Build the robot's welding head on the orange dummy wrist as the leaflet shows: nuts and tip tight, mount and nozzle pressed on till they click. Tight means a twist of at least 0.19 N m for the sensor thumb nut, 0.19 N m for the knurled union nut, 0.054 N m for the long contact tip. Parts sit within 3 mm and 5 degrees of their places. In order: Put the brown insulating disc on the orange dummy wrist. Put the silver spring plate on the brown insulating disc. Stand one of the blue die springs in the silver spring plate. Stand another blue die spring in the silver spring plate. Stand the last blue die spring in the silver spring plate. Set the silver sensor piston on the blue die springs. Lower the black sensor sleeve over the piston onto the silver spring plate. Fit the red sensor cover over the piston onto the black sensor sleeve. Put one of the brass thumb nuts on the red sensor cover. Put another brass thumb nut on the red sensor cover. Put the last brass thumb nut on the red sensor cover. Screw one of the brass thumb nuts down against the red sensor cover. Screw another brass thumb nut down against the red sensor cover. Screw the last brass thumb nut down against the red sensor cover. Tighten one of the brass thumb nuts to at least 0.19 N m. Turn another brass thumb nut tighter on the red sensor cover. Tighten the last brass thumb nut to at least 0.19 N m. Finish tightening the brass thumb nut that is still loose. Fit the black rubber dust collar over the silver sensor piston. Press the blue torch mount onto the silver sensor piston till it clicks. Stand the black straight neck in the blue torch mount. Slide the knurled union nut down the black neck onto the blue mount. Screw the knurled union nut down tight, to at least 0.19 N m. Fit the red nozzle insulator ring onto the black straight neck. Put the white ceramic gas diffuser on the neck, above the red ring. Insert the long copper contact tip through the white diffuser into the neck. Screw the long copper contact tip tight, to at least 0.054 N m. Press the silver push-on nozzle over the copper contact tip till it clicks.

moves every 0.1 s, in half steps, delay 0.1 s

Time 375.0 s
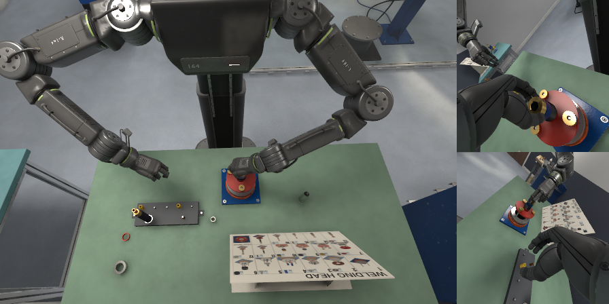C563 R434683325500600500597500476037t512515605i520564605m505564606r491534555l482533550e363603371 L507693330500600499598499479027t513482604i521443605m506442605r491464547l482465543e593626352

hold
hold
L501492502
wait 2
L500496503
L500498503
L500500503
hold
L501498502
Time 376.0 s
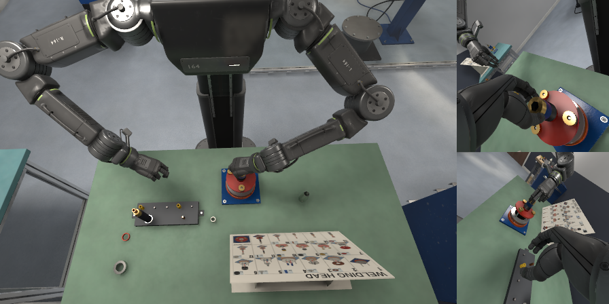C563 R434683326500600500597500476037t512515605i520564605m505564606r491534555l482533550e363603371 L507693330500600499598500479027t513482604i521442605m506442605r491464547l482465543e593626352

L501498502
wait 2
Lt501484496i498508498m499508497
Lt499500500i500501500m500501500
Lt500501500i500499500m500499500
Lt500501500i500498500m501498500
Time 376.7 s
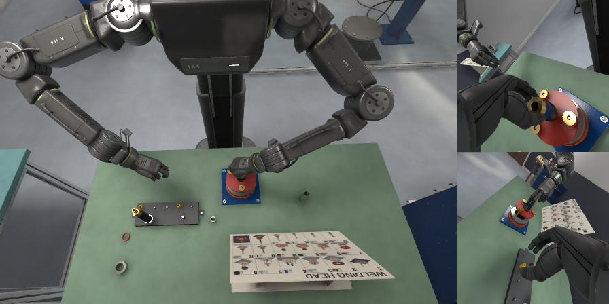C563 R434683326500600500597500476037t512515605i520564605m505564606r491534555l482533550e363603371 L507693330500600499598499479029t513483604i521442606m505441606r491464547l482465543e593626352

Lt500501500i500498500m500498500
Lt500502500i500497500m500497500
Lt500507500i500493500m500493500r500501503l500501503
Li499492500m500493500
Lt500504500r500502506l501502505
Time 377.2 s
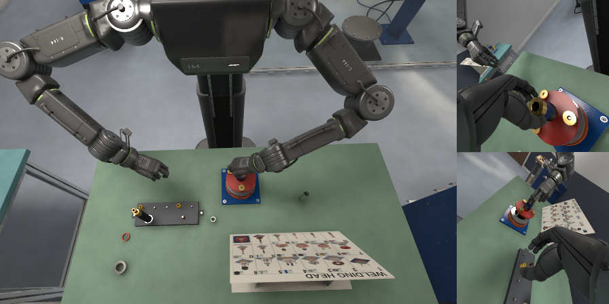C563 R434683326500600500597500476037t512515605i520564605m505564606r491534555l482533550e363603371 L507693330500600499598499479041t513488605i521435606m506435606r491465548l482466544e593626352

Lr500501503
Lt500499500l500500502
Lr500500502l500500501
Lr500501502l500500502
Lr500500502
Lr500500502
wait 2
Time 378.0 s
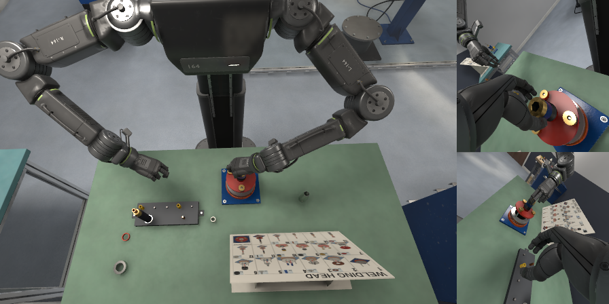C563 R434683326500600500597500476037t512515605i520564605m505564606r491534555l482533550e363603371 L507693330500600499598499479046t513490605i520431606m506432606r491466555l482467550e593626352

R491494484 L501476502
R479488463500498500500 L503452503500498500500
R460480432 L517430501500488500500
R447474408 L534426500500472500500
R437468391500498500500 L564448498501450502500
R435468385500496500500 L590476497501430502500
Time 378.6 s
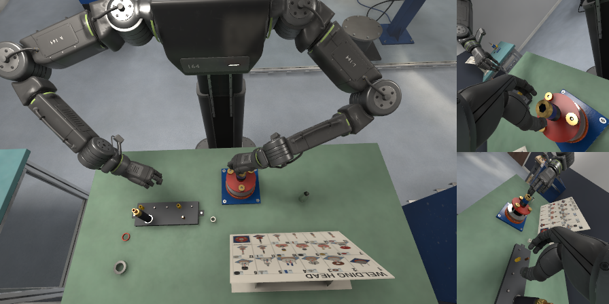C563 R428681317500600500597500477037t512515605i520564605m505564606r491534555l482533550e363603369 L509684330501600499599499484046t513490605i520431606m506432606r491466555l482467550e597622354

R439482389 L608498496501414502500
R446502404e528516444 L616508497501408502500
R462526435497498500500e524518458 L618512496498406501500
R478542466 L614512494498410501500
R492538488 L598510497498422501500
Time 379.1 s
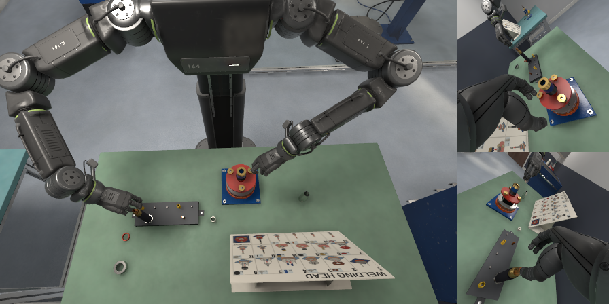C563 R417679296501600501598499479037t512515605i520564605m505564606r491534555l482533550e367605360 L529682328500600500592500538046t513490605i520431606m506431606r491466555l482467550e610613372

L578506499500438500500
L548504501500460500500
hold
hold
R498500501
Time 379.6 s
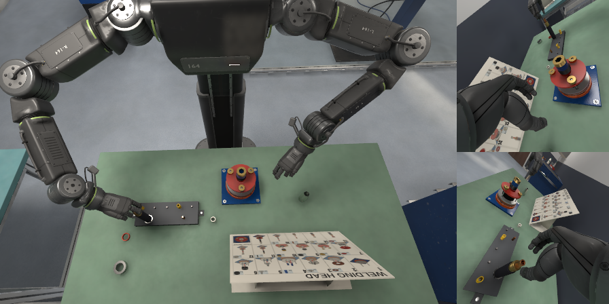C563 R416684295500600500598499479037t512515605i520564605m505564606r491534555l482533550e369607358 L543684327499600500570500571046t513490605i520431606m506431606r491466555l482467550e614607383

L501498502
hold
hold
L501500502
R500510503
R498530501501502502500
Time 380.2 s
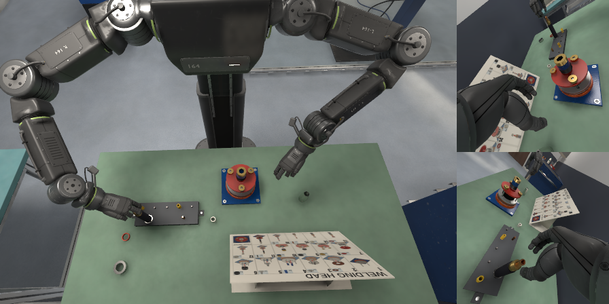C563 R416684294500600500598500479037t512515605i520564605m505564606r491534555l482533550e369607358 L543683327500600500569500572046t513490605i520431606m506431606r491466555l482467550e614607383

R497550503
R497564503
R500566503
R500558503
R501544502
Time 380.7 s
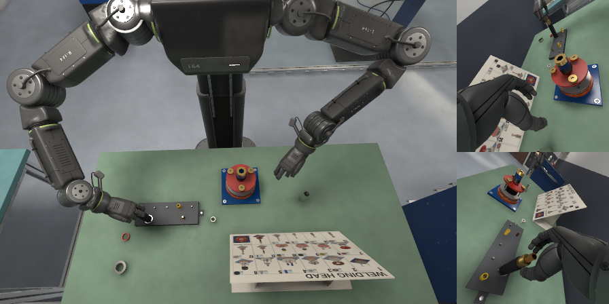C563 R415695294500600501598500478037t512515605i520564605m505564606r491534555l482533550e371612357 L543684327500600500569500572046t513490605i520431606m506431606r491466555l482467550e614607383

hold
hold
R500502503
Rt500506500i500495500m500494500
hold
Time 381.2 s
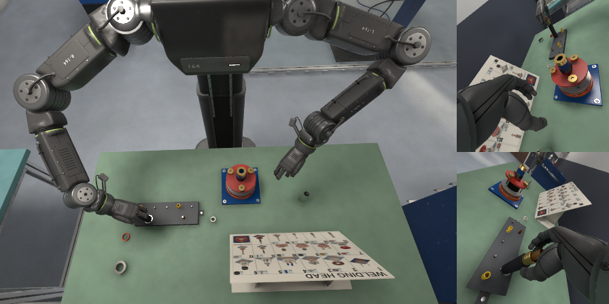C563 R415699295500600500598500478036t512515605i520564605m505564606r491534555l482533550e373615356 L543684327500600500569500572046t513490605i520431606m506431606r491466555l482467550e614607383

Rt500506500m500494500
Rt500505500i500495500m500494500
Rt500505500m500494500
Rt500505500i500495500m500494500
Rt500504500i500495500
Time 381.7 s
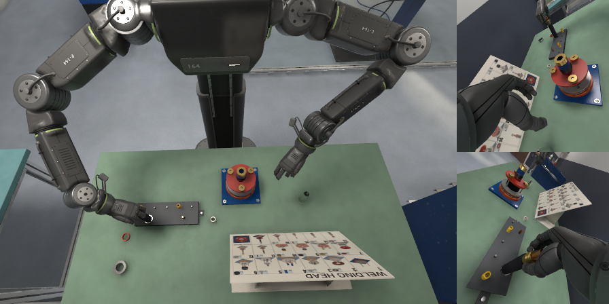C563 R415699295500600500598500478019t513523605i520556605m505554606r491534555l482533550e373615356 L543684327500600500569500572046t513490605i520431606m506431606r491466555l482467550e614607383

Rt500499500i500495500m500499499
Ri500497500
Rt501510498i500498499m500494498
Rt502518495i499496498m500492497r500500498l501500498
Ri499495498
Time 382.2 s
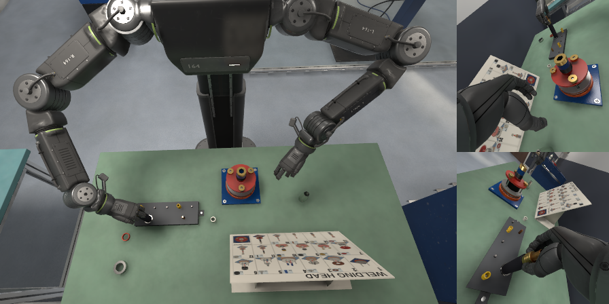C563 R415699295500600500598500478016t513524605i520552605m505553606r491534555l482533550e373615356 L543684327500600500569500572046t513490605i520431606m506431606r491466555l482467550e614607383

Rt501515495i499494498m500491497r500500498
Rr500500498l501500498
Rt501515495i499493498r500500498
Rm499491496r500500498l500500498
Rt501516495r500500498l500500498
Rr500500498
Rt501517495r500500498l500500498
R501494502t501518494m499491496r500501498l500501498
R501484502i499493498r500501498
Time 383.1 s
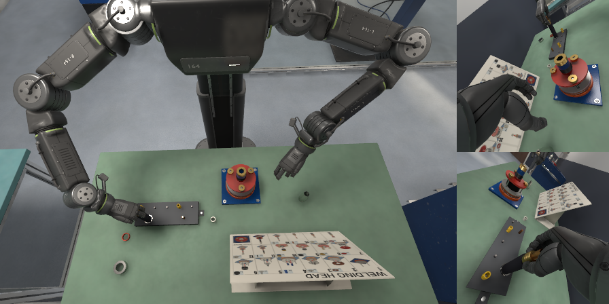C563 R415699295500600500598500478015t513525605i520552605m505552606r492534549l482533545e373615356 L543684327500600500569500572046t513490605i520431606m506431606r491466555l482467550e614607383

R500474503i499492497m500490496
R500466503t501520493i499491497m500489496r500501499l500501499
R500464503
R501460502r500501499e491478502
R501454502m500489495l500501500e490476504
